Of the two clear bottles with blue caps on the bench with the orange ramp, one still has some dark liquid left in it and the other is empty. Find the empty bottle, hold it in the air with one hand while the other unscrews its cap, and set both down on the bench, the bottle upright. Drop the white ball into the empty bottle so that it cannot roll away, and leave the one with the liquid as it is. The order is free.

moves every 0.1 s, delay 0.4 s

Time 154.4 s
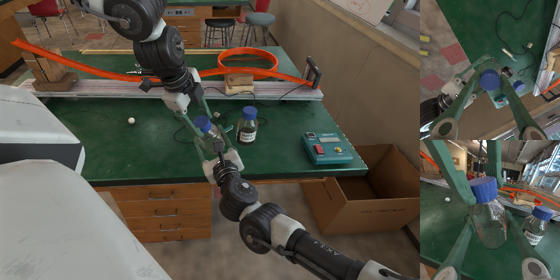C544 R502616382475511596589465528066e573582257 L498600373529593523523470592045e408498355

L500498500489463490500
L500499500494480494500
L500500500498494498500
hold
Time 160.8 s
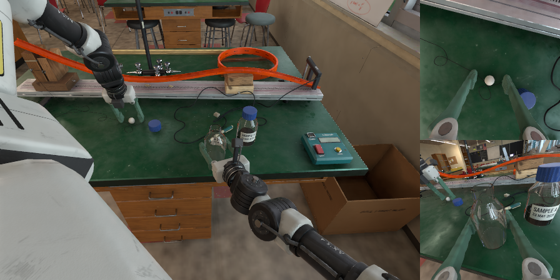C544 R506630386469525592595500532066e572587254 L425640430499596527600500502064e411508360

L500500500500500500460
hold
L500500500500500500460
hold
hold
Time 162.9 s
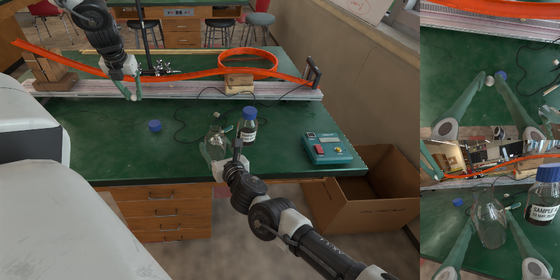C544 R506630386469525592595500532066e572587254 L440604422504596529599499487023e411481346

L550501473500511500500e509503506
L551502472501511499500e511505508
L550503472501510499500e512506510
L549502473501510499500e516506511
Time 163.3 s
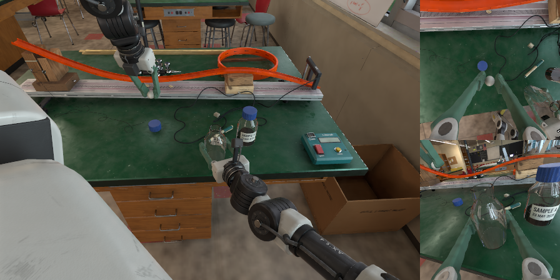C544 R506630386469525592595500532066e572587254 L461598410509595529596500471023e412478344

L548502473500511499500e518507511
L544502475500510499500e517508511
L539502478501508499500e515511512
L534501481501507499500e514511511
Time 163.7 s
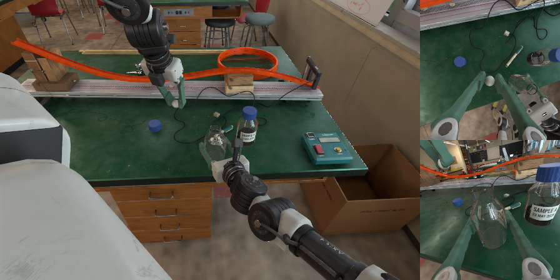C544 R506630386469525592595500532066e572587254 L483599397514595529590500456023e419480348

L529501483500507499500e513511509
L524501487500505499500e512508507
L518501490500504500500e510506506
L510500494e506503503
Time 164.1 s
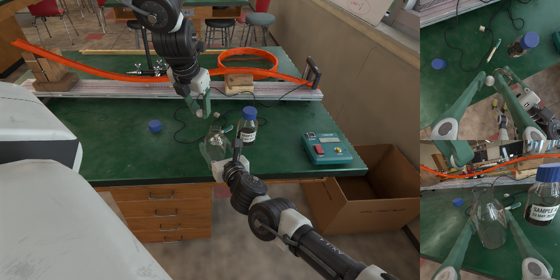C544 R506630386469525592595500532066e572587254 L501600387518594528583500445023e426484353

hold
hold
hold
hold
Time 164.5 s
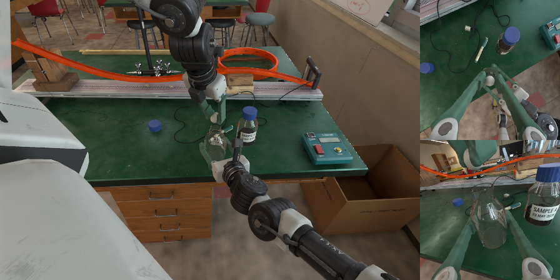C544 R506630386469525592595500532066e572587254 L509600382520594527580500440023e431486355

L500505500
L500509501
L500510501
L500509500501500499500
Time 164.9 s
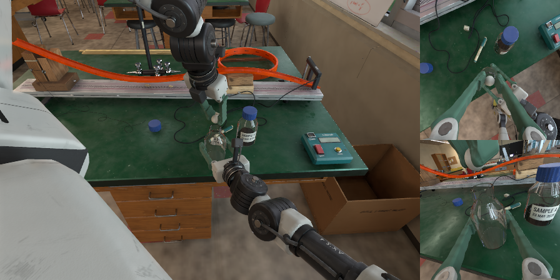C544 R506630386469525592595500532066e572587254 L509600382520594527580500440023e431486355

L500507500
L500505500500500500519
hold
hold
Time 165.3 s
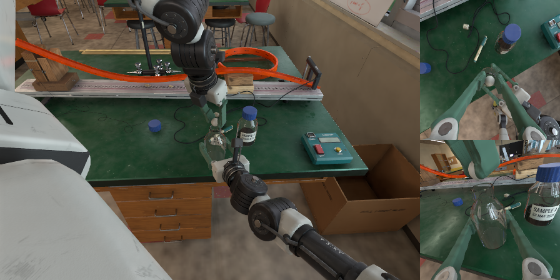C544 R506630386469525592595500532066e572587254 L508604382521594527580500440023e432488357

hold
hold
hold
R500501500500500500534 L500493500500500500540
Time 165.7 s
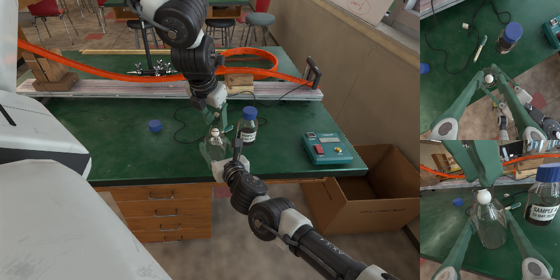C544 R506630386469525592595500532066e572587254 L509606382521594527580500440042e432489357

L499486499500500500540
L496479497500500500540
L492474494500500500540
L486475490500500500540
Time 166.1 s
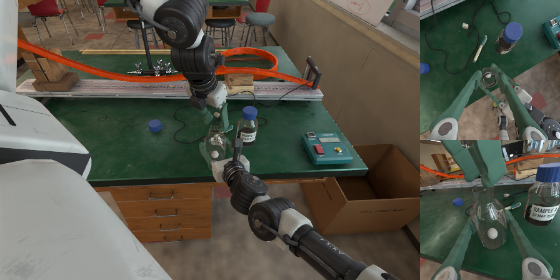C544 R506630386469525592595500532066e572587254 L509604382521594527580500440042e432488357

R501499498 L481479487500500500540
R504497489 L478482486500500500540
R508494478500500500524 L477484485499500500531
R512491467 L479486485
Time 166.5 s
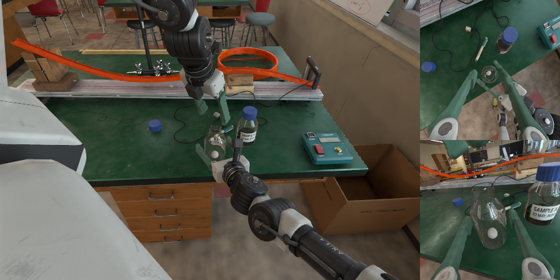C544 R506630386469525592595500532100e572587254 L505594380521594528580500440078e425483352

R514489461 L481487486500500501500
R515488459 L485490489
R514489460 L488493492
R511491466 L494496496e493502498
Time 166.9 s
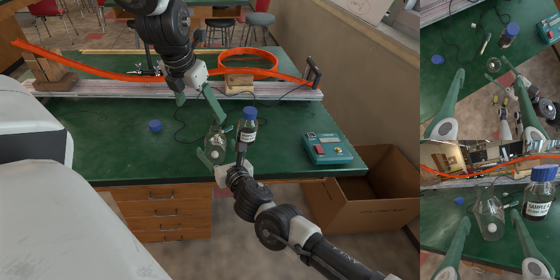C544 R509628376470525592595500531108e583588250 L495587373522594527580499440123e412482347

R508493475
R505497487
hold
hold
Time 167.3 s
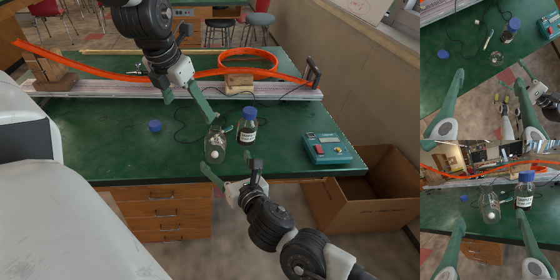C544 R515623359470525592595500531124e599588241 L490583370521594528580500440123e405482345

L499500500
hold
L500500500
hold
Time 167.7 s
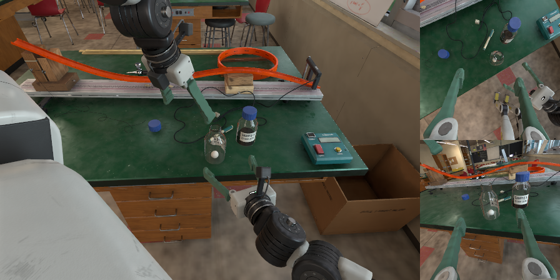C544 R516622356469525592595500532124e601588238 L490583370521594528580500440123e406482345

hold
hold
hold
hold
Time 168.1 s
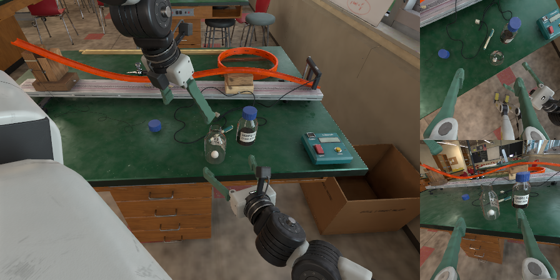C544 R516622356469525592595500532124e601588238 L490583370521594528580500440123e406482345

hold
hold
hold
hold
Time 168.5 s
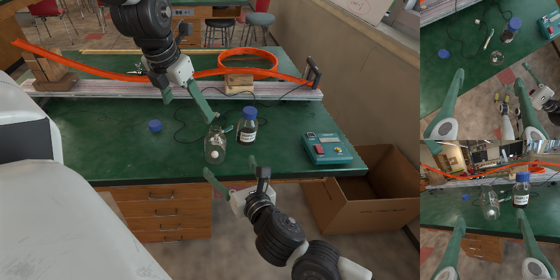C544 R516622356469525592595500532124e601588238 L490583370521594528580500440123e406482345

hold
hold
hold
hold
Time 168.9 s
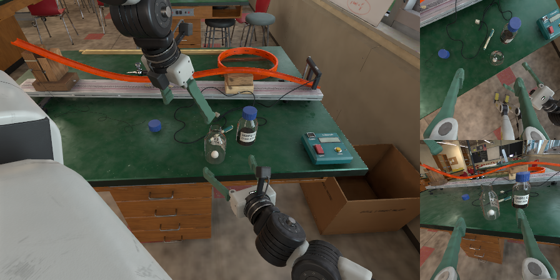C544 R516622356469525592595500532124e601588238 L490583370521594528580500440123e406482345

done
